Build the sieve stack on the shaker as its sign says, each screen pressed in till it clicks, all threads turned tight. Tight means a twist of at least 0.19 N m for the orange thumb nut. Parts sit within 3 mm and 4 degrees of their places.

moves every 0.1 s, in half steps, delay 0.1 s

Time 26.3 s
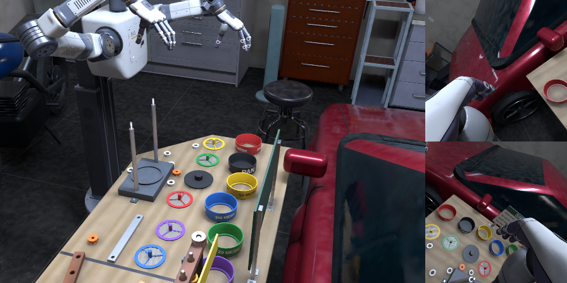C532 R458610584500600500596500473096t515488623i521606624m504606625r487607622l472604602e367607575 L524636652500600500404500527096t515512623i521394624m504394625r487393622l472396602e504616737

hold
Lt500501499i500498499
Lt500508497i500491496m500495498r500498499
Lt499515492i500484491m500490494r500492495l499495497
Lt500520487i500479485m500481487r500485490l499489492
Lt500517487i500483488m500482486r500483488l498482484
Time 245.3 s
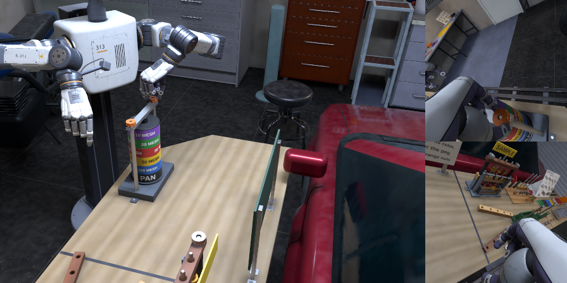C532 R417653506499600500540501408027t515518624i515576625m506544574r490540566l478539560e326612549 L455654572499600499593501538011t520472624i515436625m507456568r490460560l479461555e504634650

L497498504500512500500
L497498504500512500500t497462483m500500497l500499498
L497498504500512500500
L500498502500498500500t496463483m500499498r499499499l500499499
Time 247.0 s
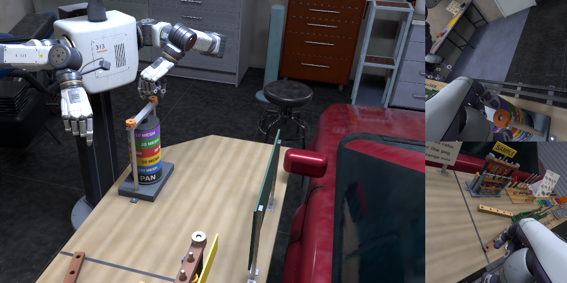C532 R417653506499600500540500408027t515518624i515576625m506544574r490540566l478539560e326612549 L455653572499600499587501550028t518483624i515424625m507456568r490459560l478459554e506634652

L510464510m500500505l500500503
L522458523r500500502l500500502
L536456534r500500502e517476530
L543456539e519476536
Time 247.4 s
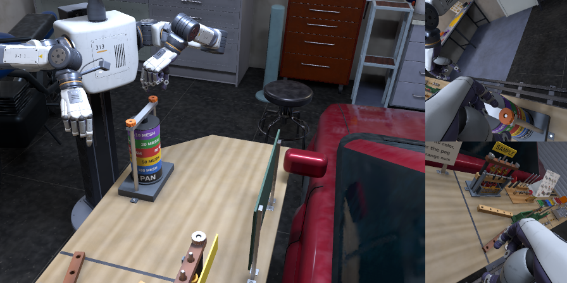C532 R417653506499600500540500408027t515518624i515576625m506544574r490540566l478539560e326612549 L459644575499600499586501551027t516482624i515424625m507456573r490460565l478460558e506631653

L539462538l501500501
L531468531
L522476521l500501501
L518484514
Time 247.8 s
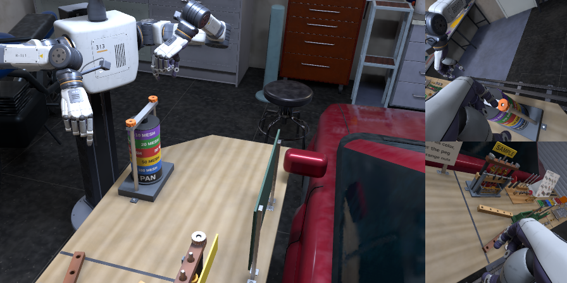C532 R417653506499600500540500408027t515518624i515576625m506544574r490540566l478539560e326612549 L467637582499600499586502551027t516482624i515424625m507456574r490460566l479460559e510627660

L509494508
hold
L500500500
hold
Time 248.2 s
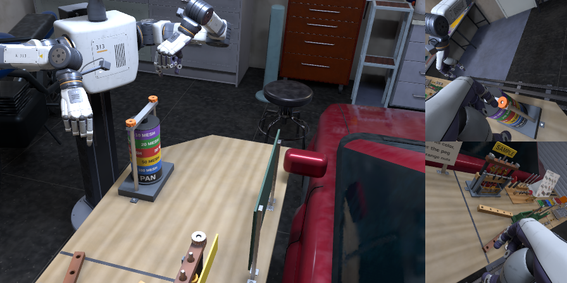C532 R417653506499600500540500408027t515518624i515576625m506544574r490540566l478539560e326612549 L468635584499600499586501550027t516482624i515424625m507456574r490460566l478461560e511626662

hold
hold
hold
hold
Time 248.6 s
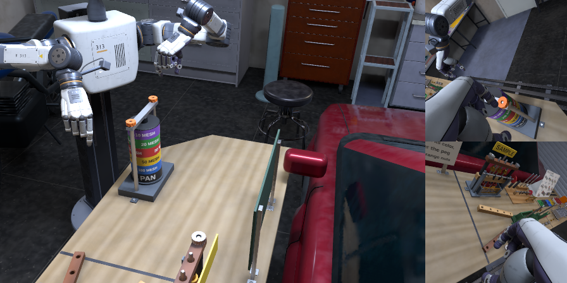C532 R417653506499600500540500408027t515518624i515576625m506544574r490540566l478539560e326612549 L468635584499600499586501550027t516482624i515424625m507456574r490460566l478461560e511626662

hold
hold
hold
hold
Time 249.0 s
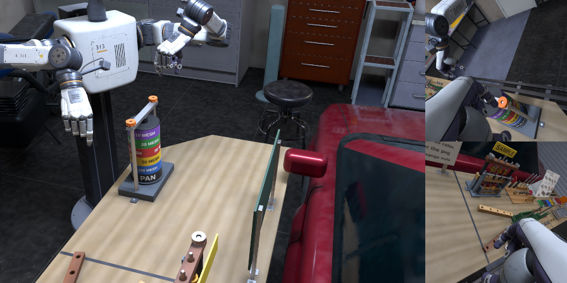C532 R417653506499600500540500408027t515518624i515576625m506544574r490540566l478539560e326612549 L468635584499600499586501550027t516482624i515424625m507456574r490460566l478461560e511626662

done
